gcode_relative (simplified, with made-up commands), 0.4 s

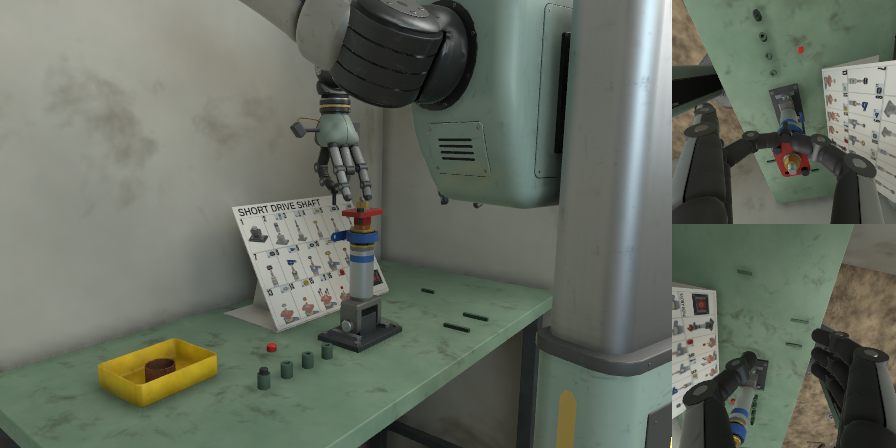R 457 -308 279, 0 0 -100, -85 -53 0, 63, tips 0 -41 144, 23 40 146, 0 40 146, -23 39 147. L 433 70 322, -1 0 -100, 100 -3 -1, 9, tips 0 15 129, 23 -84 143, 0 -11 131, -23 -80 145. Base. Camera -437 635 423, 83 -54 -16, -55 -84 0

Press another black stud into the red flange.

T1 G91 G1 X0.0 Y-0.3 Z-0.1 A0.0 B0.0 C0.0 S63.7
T2 G91 G1 X20.2 Y-40.9 Z0.7 A0.2 B0.2 C-3.5 S0.0
